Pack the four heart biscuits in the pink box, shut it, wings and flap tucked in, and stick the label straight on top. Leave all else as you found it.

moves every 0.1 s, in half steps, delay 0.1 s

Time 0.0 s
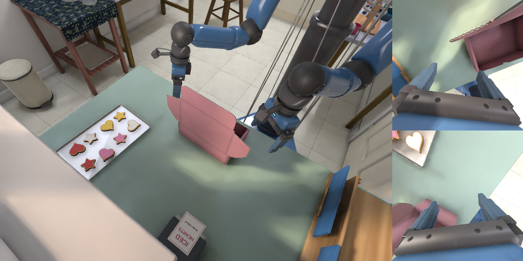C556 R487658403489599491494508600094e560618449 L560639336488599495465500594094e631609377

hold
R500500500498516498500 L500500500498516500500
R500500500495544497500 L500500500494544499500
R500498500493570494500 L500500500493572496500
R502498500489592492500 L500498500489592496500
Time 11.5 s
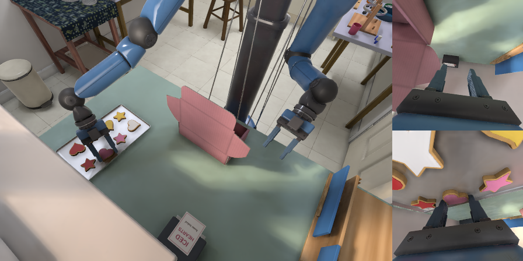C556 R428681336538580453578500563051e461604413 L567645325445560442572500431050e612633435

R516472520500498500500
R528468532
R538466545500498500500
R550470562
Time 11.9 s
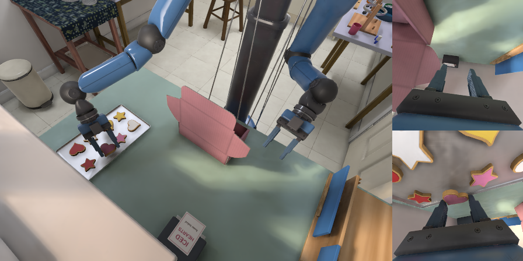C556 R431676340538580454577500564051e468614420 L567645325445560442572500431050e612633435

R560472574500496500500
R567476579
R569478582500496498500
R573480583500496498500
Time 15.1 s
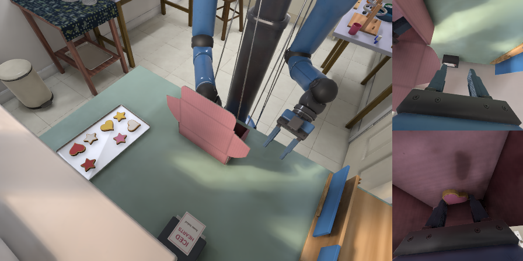C556 R543681353546580462563500577061e513637455 L568645325445560442572500431050e612633435

hold
hold
R500490500
R496476501500502500500
R482454508500510500500
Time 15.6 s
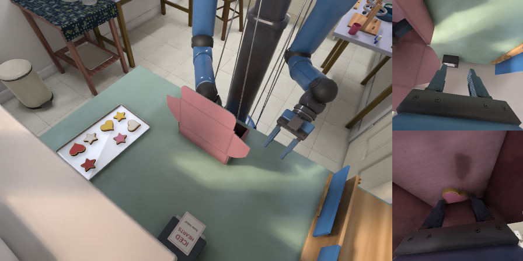C556 R543679353546580462564500577062e513637455 L567645325445560442572500431050e612633435

R466438517500518500500
R447440530498526500500
R433448539498534500500
R425458546498536500500
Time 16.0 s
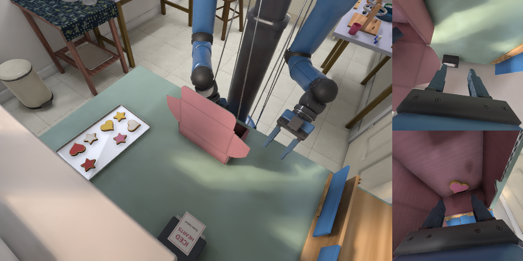C556 R534667358540579454575501566062e513637462 L568645325445560442572500431050e612633435

R421466553498538500500
R418472558498538500500
R416476562498538502500
R412484561498538502500
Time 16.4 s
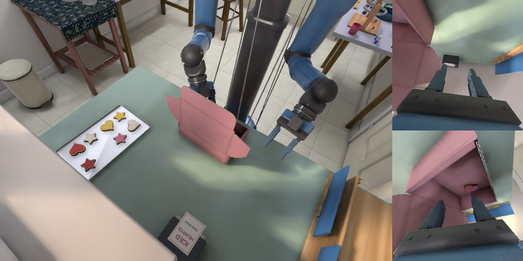C556 R516660370525578443591501542062e516635477 L567645325445560442572500431050e612633435

R408492556498538500503
R404498547498538502500
R402506539500538502500
R399514526500538502500
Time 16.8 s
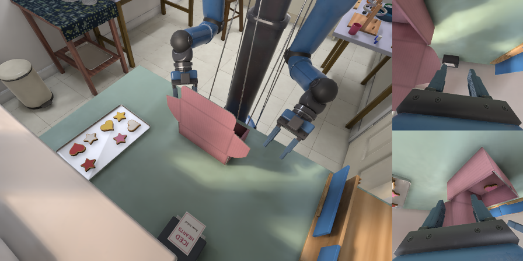C556 R496658382508577437599502515062e526632487 L568644326445560442572500431050e612633435

R393518512498538502500
R390520497498538502500
R388522487498538502500
R392520477496538501500
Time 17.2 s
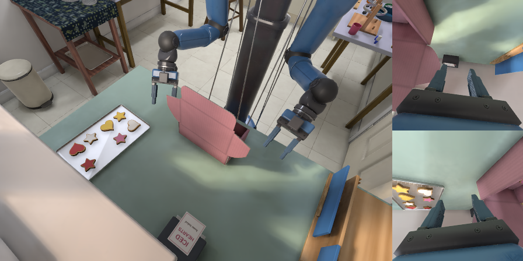C556 R473661384490576436599502486065e531633481 L568645325445560442572500431050e612633435

R396520470496538501500
R405520464496538501500
R416522464494536499500
R435522470496526499500
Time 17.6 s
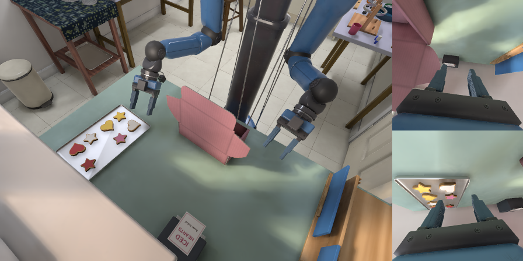C556 R451666377472574439591501459065e524636470 L567645325445560442572500431050e612633435

R454520476498518502500
R475516484498510502500
R489510494500504500500
R496506499500502500500
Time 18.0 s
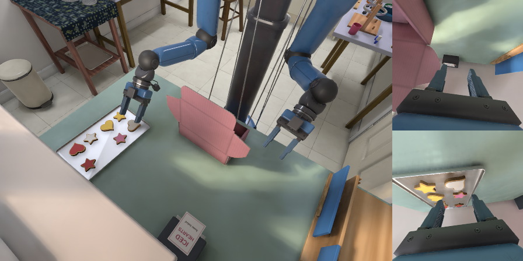C556 R443670373465573441586500449065e518637465 L567645325445560442572500431050e612633435

R498502498
hold
hold
hold
R498514498
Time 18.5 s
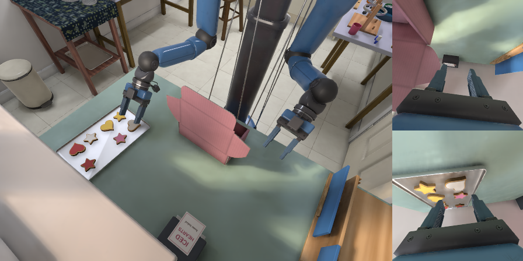C556 R442670372465573442585500448065e517637464 L567645325445560442572500431050e612633435

R499528494
R499538494
R499540494500500500497
R499532496500500500496
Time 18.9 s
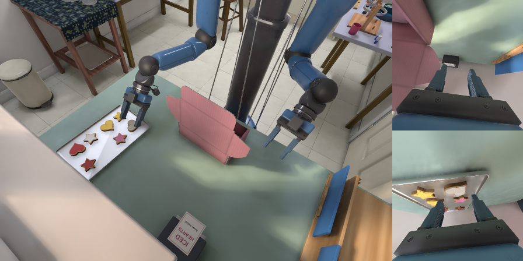C556 R442677371465573442585500448065e517637464 L568645325445560442572500431050e612633435

R500520500
hold
hold
R500500500500500500497
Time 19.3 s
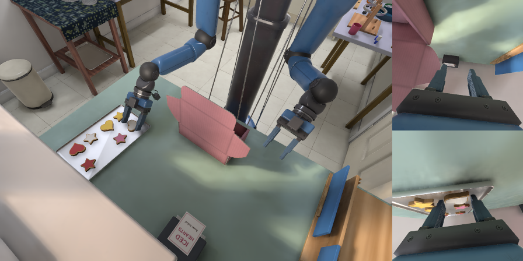C556 R442681371465573442585500448061e517637464 L567645325445560442572500431050e612633435

hold
R500500500500500500497
hold
R500500500500500500497
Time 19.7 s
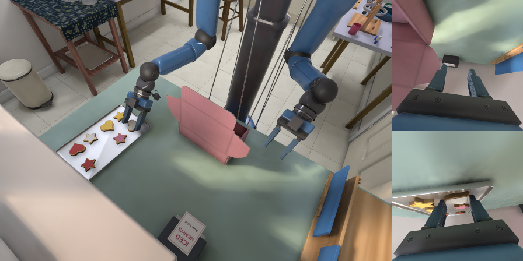C556 R442681371465573442585500448055e517637464 L568645325445560442572500431050e612633435

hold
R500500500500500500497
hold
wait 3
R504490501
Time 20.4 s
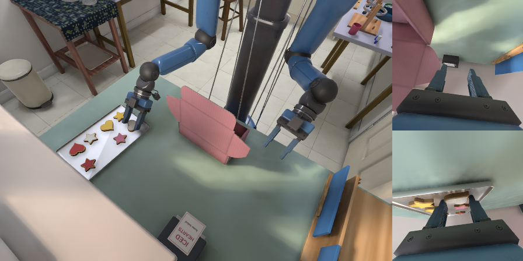C556 R442681371465573442585500448051e517637464 L567645325445560442572500431050e612633435

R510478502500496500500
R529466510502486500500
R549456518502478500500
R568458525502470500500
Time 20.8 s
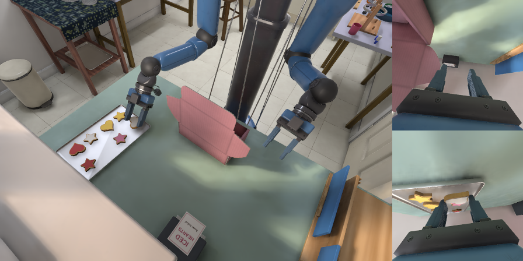C556 R446675372469574440589500454052e518637465 L567645325445560442572500431050e612633435

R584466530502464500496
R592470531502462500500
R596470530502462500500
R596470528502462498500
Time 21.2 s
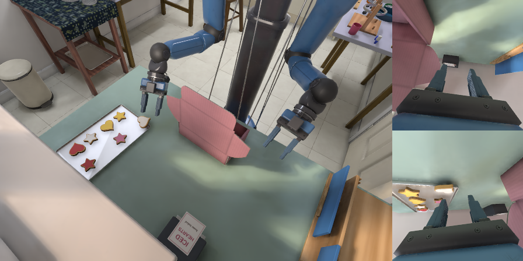C556 R465667379485575435598502479049e527635474 L568645325445560442572500431050e612633435

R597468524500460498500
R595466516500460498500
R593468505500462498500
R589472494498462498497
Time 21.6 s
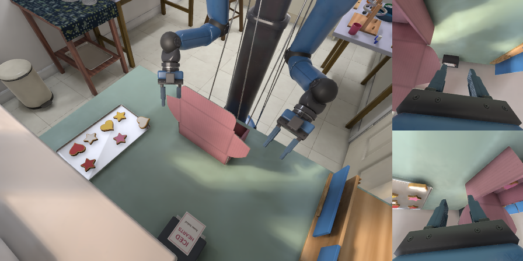C556 R486660384504575434600501508048e532632483 L568645325445560442572500431050e612633435

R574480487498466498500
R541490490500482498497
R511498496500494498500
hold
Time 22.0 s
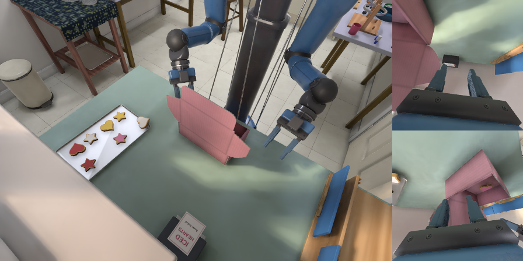C556 R499657382517575436596501527042e529632486 L567645325445560442572500431050e612633435

hold
R484504507502506498522
R465510513504514499500
R440516514507524497500
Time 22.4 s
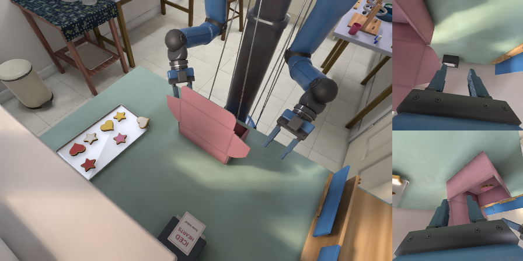C556 R496657383516575436597499524042e530632485 L568645325445560442572500431050e612633435

R420520512511530496500
R407522503511532496500
R404520492511534496500
R406516482511534496500
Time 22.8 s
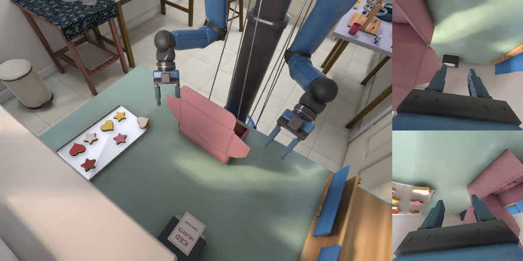C556 R475662384503580440600495498064e528635475 L568645325445560442572500431050e612633435

R408512472511532496500
R415510468511532496500
R425512468511530496500
R448516475509522498500
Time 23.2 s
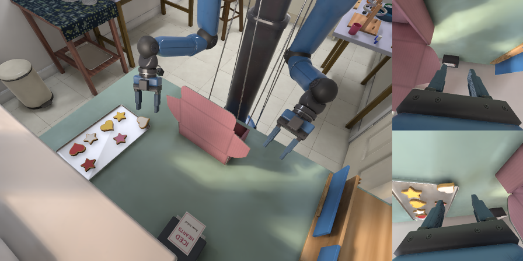C556 R458665378494584447597492477064e519637465 L567645325445560442572500431050e612633435

R469518483504514499500
R486514491502508500500
R495508495
R500504498
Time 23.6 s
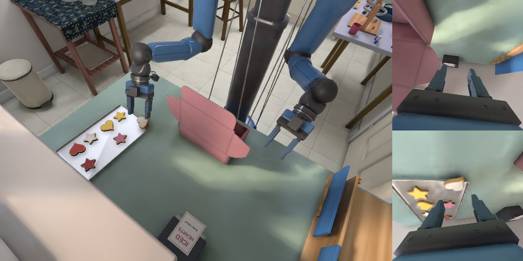C556 R452668375490586451594492467064e513637459 L567645325445560442572500431050e612633435

R500502500
hold
hold
hold
R500514500498502500500
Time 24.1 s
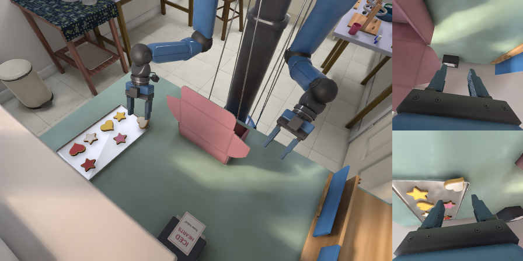C556 R452669375489586450594493467064e513637459 L567645325445560442572500431050e612633435

R500530498498504502500
R500540498497504504500
R498540500497502504497
R498532502500502502496
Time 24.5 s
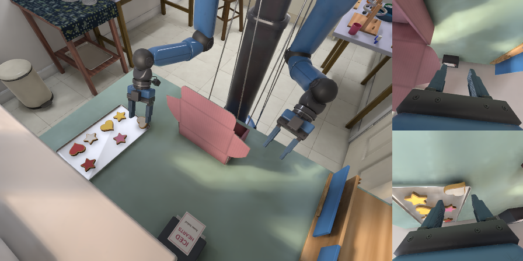C556 R452675374487585449594493465064e514637461 L567645325445560442572500431050e612633435

R500520500
hold
R500502500500500500497
hold
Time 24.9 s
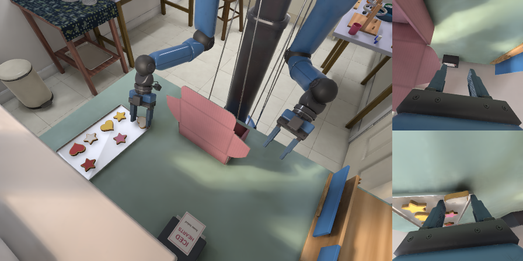C556 R452680374486585449593494465060e515637462 L567645325445560442572500431050e612633435

R500500502500500500497
hold
R500500500500500500497
hold
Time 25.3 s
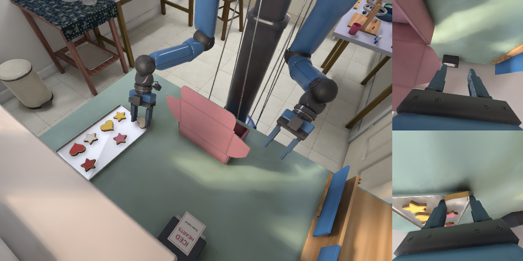C556 R452680375486585449593494465054e515637462 L567645325445560442572500431050e612633435

R500498500500500500497
hold
R500500500
hold
R502494500
R504484501500498500500
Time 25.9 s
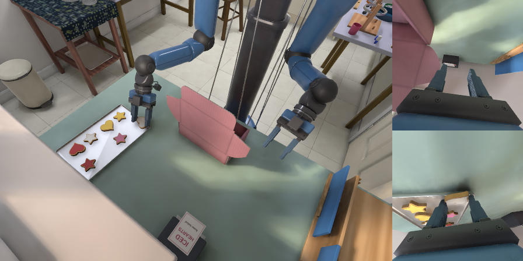C556 R452680375486585449593494465051e515637462 L567645325445560442572500431050e612633435

R515472505498492500500
R532456513496484499500
R553448521496474501500
R570452529494468501500
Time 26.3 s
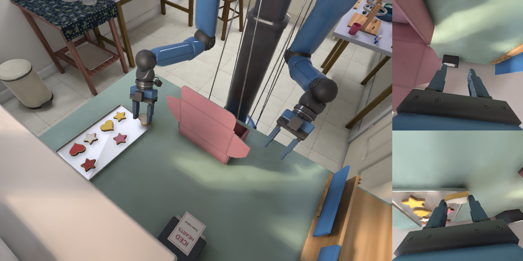C556 R455674376490584447595493471051e517637463 L567645325445560442572500431050e612633435

R581460531494464499500
R588464529494462499500
R592468521494462501500
R595470516492462500500
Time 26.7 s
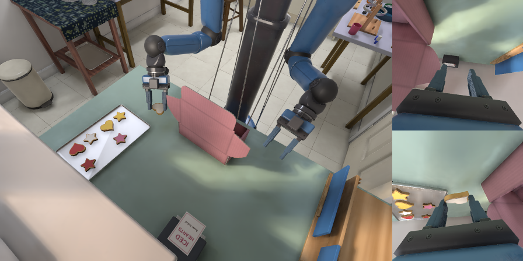C556 R475663383506582443600493500051e526635474 L568645325445560442572500431050e612633435

R595472506492462498500
R591474493494464499500
R588482480494464499500
R586492469492462498500
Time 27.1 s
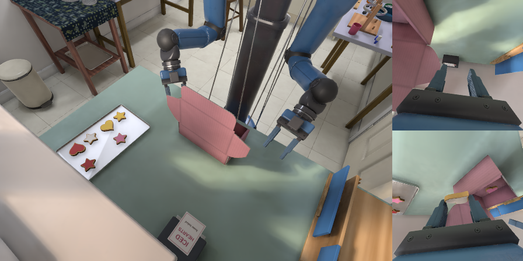C556 R496657383522579442596494528051e526634480 L568645326445560442572500431050e612633435

R584502460492462498500
R579514455494464501500
R573528454494464501500
R566540457492462498500
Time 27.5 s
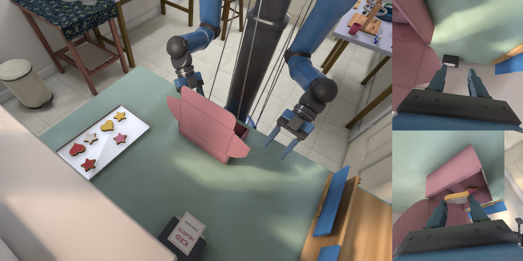C556 R514659375537576447584497554051e519635477 L567645325445560442572500431050e612633435

R559554461492464498500
R550568466494468499500
R536568473496476499500
R520560484498486500500
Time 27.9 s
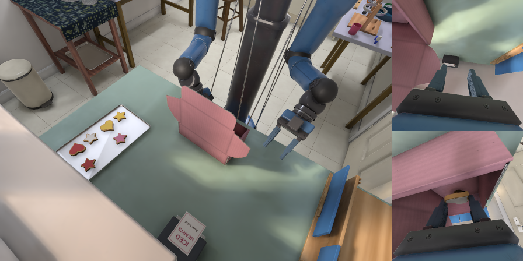C556 R525670368549574454569499572051e516636471 L568645325445560442572500431050e612633435

R508544493498494500500
R503528496
R500516500500500502511
hold
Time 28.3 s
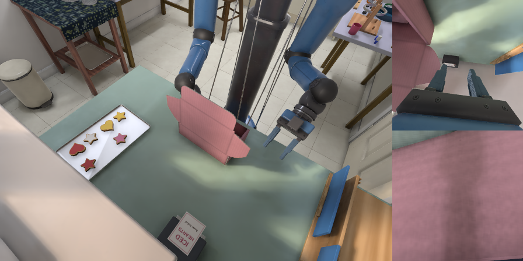C556 R528680365553573456564500577051e515637469 L567645325445560442572500431050e612633435

hold
hold
hold
hold
R500490500
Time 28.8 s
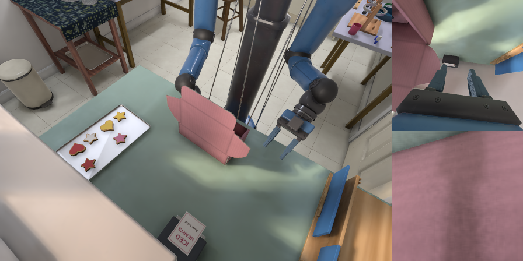C556 R528681365552573456564500577062e515637469 L567645325445560442572500431050e612633435

R496476501
R486456507500502500500
R474438515500506500500
R458430526500510500500
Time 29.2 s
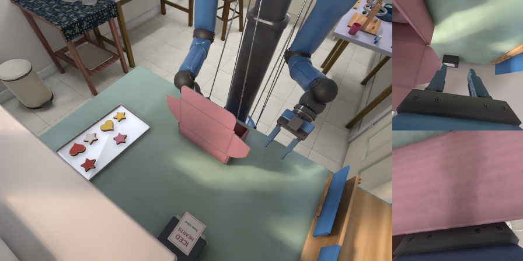C556 R526675366552573456564500577062e516636469 L567645325445560442572500431050e612633435

R441434539500514498500
R431444549500516500500
R423456553500516500500
R419470555500516500500
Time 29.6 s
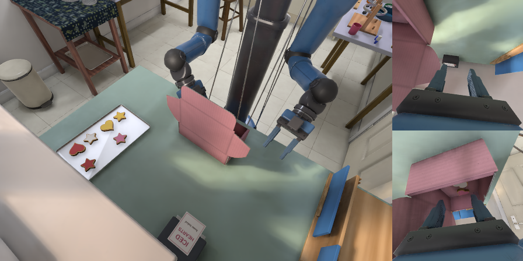C556 R512660376546573450573500569062e521635474 L567645325445560442572500431050e612633435

R415480554500516500500
R409490546500516500500
R403500535500516500503
R396508517502516500500
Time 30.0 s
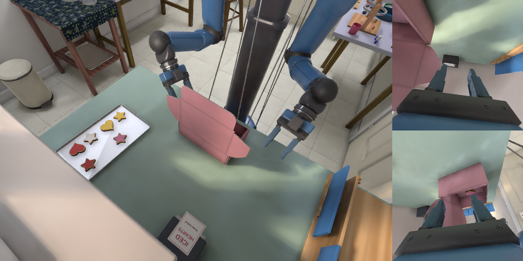C556 R495656386541573445580500560062e525635472 L568645326445560442572500431050e612633435

R393512504502516500500
R392514490500514500500
R394514480500514500500
R397514474502514500500
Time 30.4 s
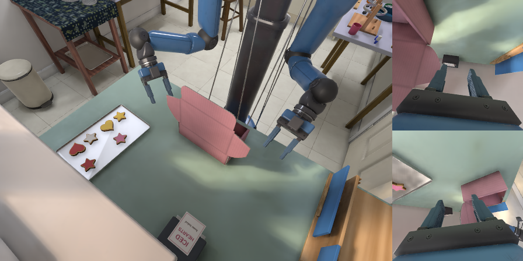C556 R472658387535573441586500551065e517637462 L568645325445560442572500431050e612633435

R398516470502514500500
R399516467500514502500
R399516465500514502500
R400516463500516502500
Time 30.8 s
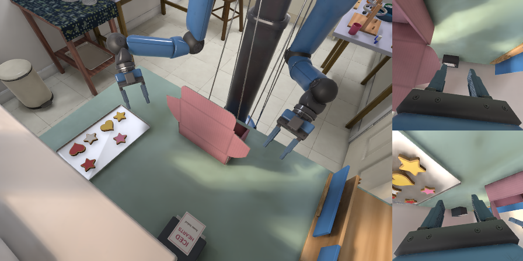C556 R449661381529573438591500542065e502636454 L567645325445560442572500431050e612633435

R402516461500516502500
R410520463500516500500
R418520464500514500500
R439520471502512502500
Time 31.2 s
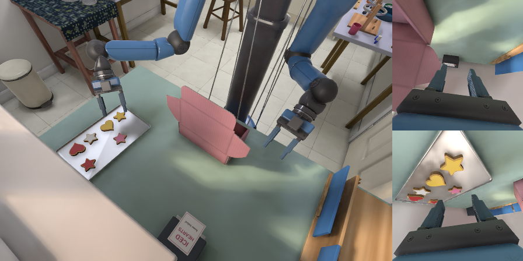C556 R428665373522573435595500531065e486632446 L567645325445560442572500431050e612633435

R460520477502508502500
R481516486
R493510492500502500500
hold
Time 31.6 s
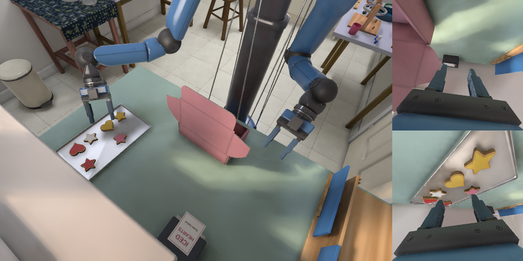C556 R418670368518573434597500526065e479628442 L567645325445560442572500431050e612633435

hold
hold
R500516498
R501530496
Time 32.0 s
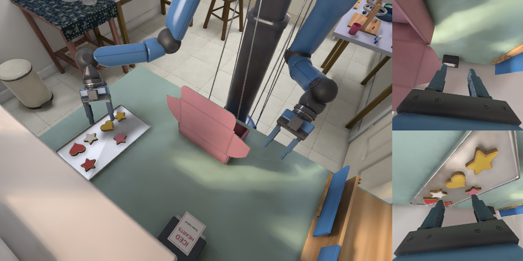C556 R418670367517573434597500525065e479628442 L567645325445560442572500431050e612633435

R501538496
R500540498500500502497
R502532500500500500496
R502518500
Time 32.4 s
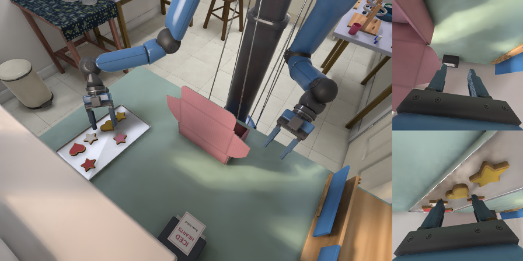C556 R418679366517573434597500525065e479628442 L567645325445560442572500431050e612633435

R500508500
R500502500500500502497
hold
R500500500500500500497
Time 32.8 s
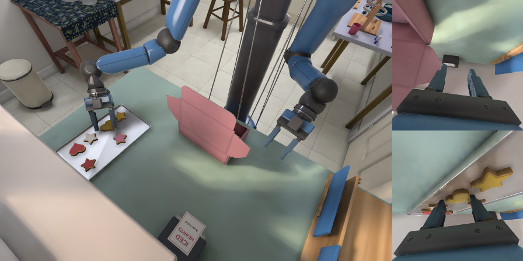C556 R418681366517573434597500525058e478628442 L567645325445560442572500431050e612633435

hold
R500498502500500500497
hold
R500500500500502500497
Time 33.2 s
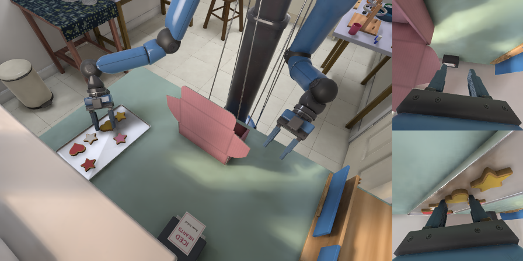C556 R418681366517573434597500525052e478628442 L567645325445560442572500431050e612633435

hold
hold
R504492501
R507480504
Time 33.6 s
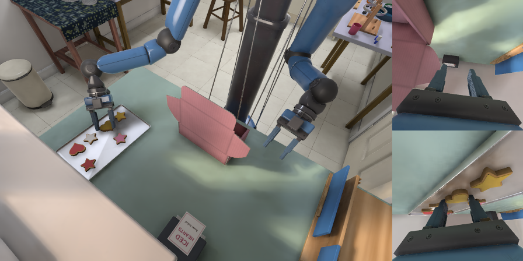C556 R418680366517573434597500525051e479628442 L567645325445560442572500431050e612633435

R524464511502506500500
R545452520502512500500
R568454528502518500500
R583458534502520498500
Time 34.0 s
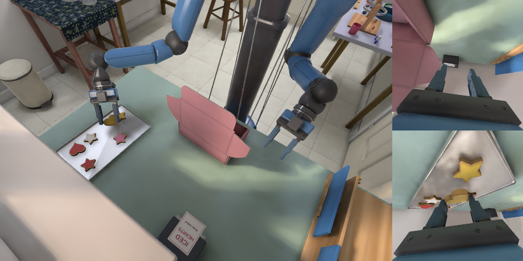C556 R425672370512574434598500518051e486632445 L567645325445560442572500431050e612633435

R591464535502520498500
R593468536504520501500
R593472536504520501500
R593474532502518500500
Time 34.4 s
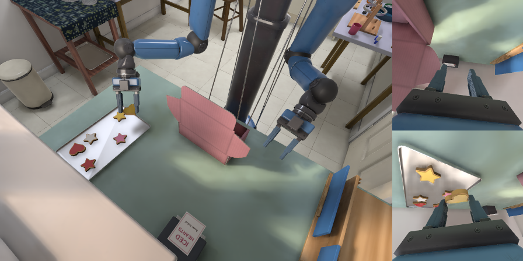C556 R445665378501576435600501502051e508637456 L568645325445560442572500431050e612633435

R596476528502518500500
R597478522502520500500
R599480515500520500500
R599482506500518500500
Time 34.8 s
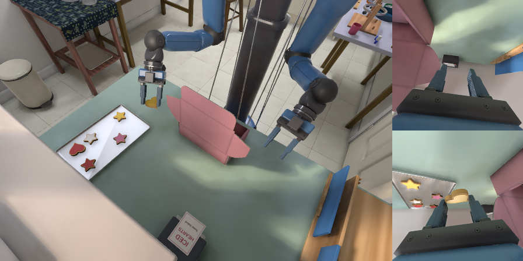C556 R466659383491577437599501487051e526635471 L568645325445560442572500431050e612633435

R593484497500518500500
R586488487498518500500
R582492478496518499500
R579494472498518500500
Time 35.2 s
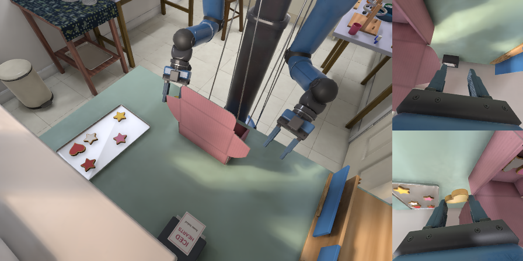C556 R489656381480576438596502471051e523631492 L568645326445560442572500431050e612633435

R579500463498518500500
R581508454496522499500
R575520446496526501500
R555538444496532501500
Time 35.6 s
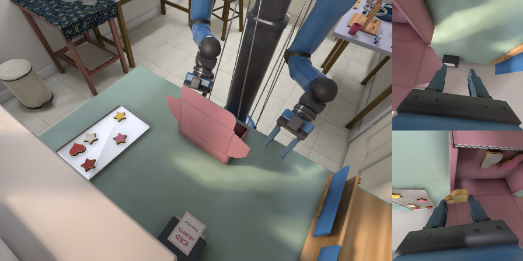C556 R504657373471575441591502458051e511633487 L567645326445560442572500431050e612633435

R529558449496532499500
R504574462496528499500
R491576476496522499500
R488564487498512498500
